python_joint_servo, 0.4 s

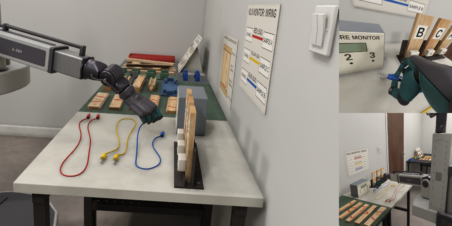R joints 11 81 100 16 -38 19, 761 -67 48, 23 41 -88, 88 -48 0, 0, tips 18 36 104, 20 59 104, 7 33 71, -8 29 65, -17 31 57. Torso joints 604. Base. Camera 1018 -1349 467, -15 95 -28, 98 17 6
arm.servo_j([0.190, 1.422, 0.100, 0.282, -0.670, 0.328])
arm.gripper.move(0.000)
arm.move_thumb(0.018, 0.036, 0.104)
arm.move_index(0.020, 0.059, 0.104)
arm.move_middle(0.007, 0.033, 0.071)
arm.move_ring(-0.008, 0.029, 0.065)
arm.move_little(-0.017, 0.031, 0.057)
torso.move(0.604)
base.move(0.000, 0.000, 0.000)

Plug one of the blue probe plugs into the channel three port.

arm.servo_j([0.074, 1.426, 0.081, -0.204, -0.662, 1.006])
arm.move_thumb(0.019, 0.043, 0.100)
arm.move_index(0.020, 0.051, 0.100)
arm.move_middle(0.007, 0.033, 0.070)
arm.move_ring(-0.008, 0.029, 0.063)
arm.move_little(-0.016, 0.031, 0.058)
